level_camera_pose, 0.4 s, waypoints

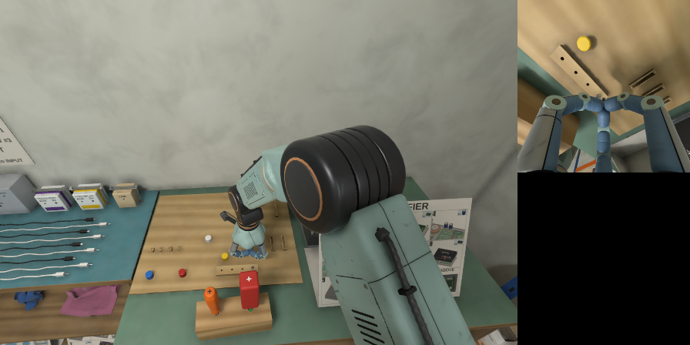R -27 689 417, 0 100 0, 91 0 42, 3, tips 0 -10 132, 9 5 132, -8 5 132. Base. Camera 762, 0 66 76, 100 0 0
R493672354500600500591500542003t500500500i500500500m500500500 B500500500

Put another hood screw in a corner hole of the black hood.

R522664381500600499600500504001t500501499i498499499m502498499
